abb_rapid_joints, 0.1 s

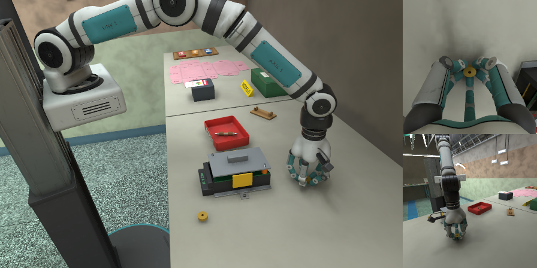R joints 40 68 64 0 48 -140, 569 -435 17, 0 0 -100, -16 99 0, 24, tips 0 -21 147, 20 -6 147, 12 16 147, -12 16 147, -20 -6 147. Torso joints 796. Base. Camera 63 -825 555, 36 77 -52, 88 -47 -9
MoveAbsJ [40.5,67.7,64.4,-0.1,47.7,-139.8], vmax, fine, tool0;
g_MoveTo 24.3;
Set_thumb [0.0,-20.6,146.9];
Set_index [19.6,-6.1,146.8];
Set_middle [11.7,16.4,147.0];
Set_ring [-11.8,15.8,146.9];
Set_little [-20.0,-6.3,147.0];
Set_torso [796.4];
Set_base [0.0,0.0,0.0];

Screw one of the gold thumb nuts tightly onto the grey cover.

g_MoveTo 8.5;
Set_thumb [0.0,-19.6,145.9];
Set_index [17.6,-6.1,145.8];
Set_middle [10.7,14.4,146.0];
Set_ring [-10.8,14.8,145.9];
Set_little [-18.0,-5.4,146.0];
Set_base [0.0,0.2,0.0];
